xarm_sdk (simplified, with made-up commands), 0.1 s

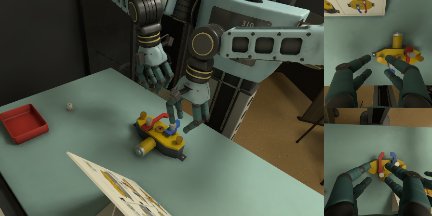R 368 -102 184, -14 16 -98, 3 99 16, 30, tips 19 -23 131, 19 23 131, -19 23 131, -19 -23 131. L 416 45 159, 9 0 -100, -3 -100 0, 29, tips 19 23 131, 19 -23 131, -19 -23 131, -19 23 131. Base. Camera 796 229 524, -65 -45 -62, -64 76 12
right.set_servo_cartesian([367.9, -102.3, 184.4, 170.9, -8.4, 179.5])
right.set_gripper_position(227)
right.move_thumb(18.6, -23.0, 131.2)
right.move_index(18.6, 22.9, 131.1)
right.move_middle(-18.6, 23.0, 131.1)
right.move_ring(-18.6, -22.9, 131.1)
left.set_servo_cartesian([415.7, 45.1, 158.8, -179.9, -5.1, -1.8])
left.set_gripper_position(224)
left.move_thumb(18.6, 23.1, 131.1)
left.move_index(18.6, -22.5, 130.9)
left.move_middle(-18.6, -22.5, 130.9)
left.move_ring(-18.6, 22.8, 130.9)
base.move(0.0, 0.0, 0.0)

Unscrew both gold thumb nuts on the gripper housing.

right.set_servo_cartesian([373.4, -111.1, 180.2, 178.0, -5.9, 178.3])
right.set_gripper_position(230)
right.move_thumb(18.6, -22.8, 131.2)
right.move_index(18.6, 23.4, 131.4)
right.move_middle(-18.6, 23.4, 131.4)
right.move_ring(-18.6, -23.4, 131.4)
left.set_gripper_position(228)
left.move_thumb(18.6, 22.7, 130.7)
left.move_index(18.6, -22.9, 131.0)
left.move_middle(-18.6, -22.9, 131.0)
left.move_ring(-18.6, 23.1, 130.9)
base.move(0.0, -0.1, 0.0)
